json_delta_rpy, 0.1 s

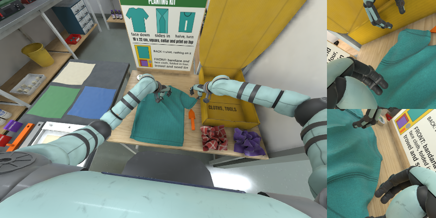R 542 -133 857, 5 -2 -100, 70 71 2, 32, tips 13 17 105, 18 62 105, 4 62 105. L 516 49 855, 2 -1 -100, -72 70 -3, 31, tips 13 -18 104, 18 -61 105, 4 -61 105. Base. Head 7 55. Camera 98 8 1415, 50 7 -86, 12 -99 -1

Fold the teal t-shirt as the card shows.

{"right": {"position": {"x": 1.0, "y": 0.3, "z": -2.2}, "rotation": {"roll": -0.5, "pitch": -0.8, "yaw": -0.4}}, "left": {"position": {"x": -17.5, "y": -7.7, "z": 2.6}, "rotation": {"roll": -0.5, "pitch": 0.4, "yaw": -3.0}, "grip": 0.39}}
